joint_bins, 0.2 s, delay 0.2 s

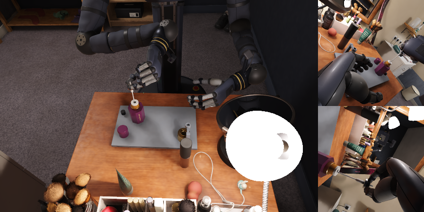R joints 40 24 -70 116 -35 -112 2, 509 -179 197, 34 -89 -30, 94 35 2, 2, tips 15 34 124, 16 57 125, 6 45 63, -10 42 56, -22 42 51. L joints 12 13 -11 86 91 -68 3, 481 30 110, -39 -89 -22, -92 40 0, 68, tips 15 -6 125, 21 -88 125, 4 -88 125, -12 -89 122, -27 -89 109. Torso joints 700. Camera 991 -106 674, -63 1 -78, 8 100 -5

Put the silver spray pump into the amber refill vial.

114 125 134 121 116 139 129 0 128 128 128 128 128 128 128 128 128 128 128 128 128 128 128 128 128 128 128 128 128 128 180 128 128 128 128 128 128 128 128 128 128 128 128 128 128 128 128
